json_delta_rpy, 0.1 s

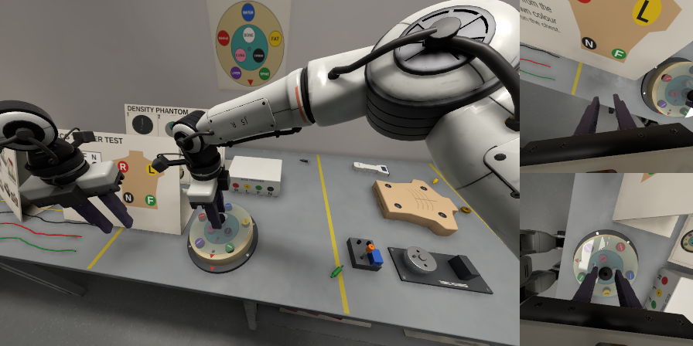R 435 114 105, 0 0 -100, 100 -2 0, 41. L 390 348 138, 0 0 -100, 32 -95 0, 33. Base. Head 0 41. Camera 154 0 512, 75 0 -66, 0 -100 0

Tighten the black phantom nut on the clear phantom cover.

{"right": {"rotation": {"roll": 0.0, "pitch": 0.0, "yaw": 3.0}, "grip": 0.36}}
